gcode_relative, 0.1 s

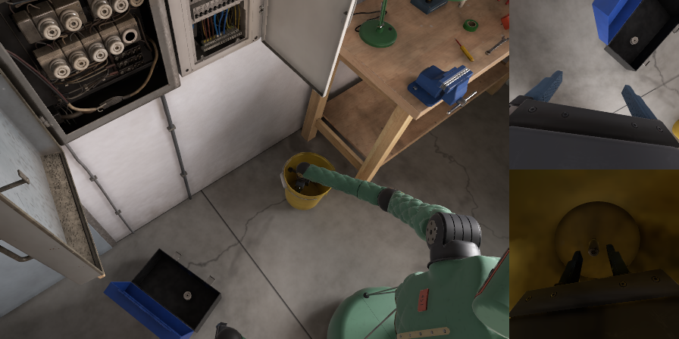R 476 -784 67, -3 3 -100, -25 -97 -2, 45. L 777 134 443, 26 0 -96, 0 -100 0, 110. Camera 672 235 2042, 4 -49 -87, -99 -15 4

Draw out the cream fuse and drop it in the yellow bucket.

T1 G91 G1 X-0.1 Y0.2 Z22.7
T2 G91 G1 X0.0 Y0.2 Z0.0
